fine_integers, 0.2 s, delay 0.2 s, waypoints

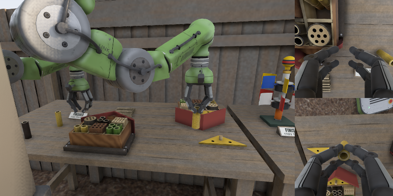R 312 -487 179, 0 -1 -100, 22 98 -1, 1, tips 19 -8 147, 18 9 147, -18 7 146, -18 -7 147. L 530 -3 118, 0 0 -100, 22 97 0, 22, tips 19 19 146, 18 -19 147, -18 -19 147, -18 19 146. Base. Camera -292 -278 404, 96 -5 -29, -6 -100 -2
31229,-48739,17907,-3429,-31203,97,89,1922,-789,14703,1842,900,14670,-1842,741,14645,-1842,-706,14671,53043,-290,11788,3515,31177,15,2207,1863,1903,14646,1842,-1904,14662,-1842,-1893,14660,-1842,1919,14635,0,0,0

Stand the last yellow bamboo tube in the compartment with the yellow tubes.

37724,-40089,18907,-3386,-31204,33,98,1887,-485,14590,1842,426,14503,-1842,311,14488,-1842,-327,14504,57541,8471,11788,3526,31185,229,2311,1864,1912,14645,1842,-2001,14730,-1842,-1906,14655,-1842,1932,14630,26,6,-1
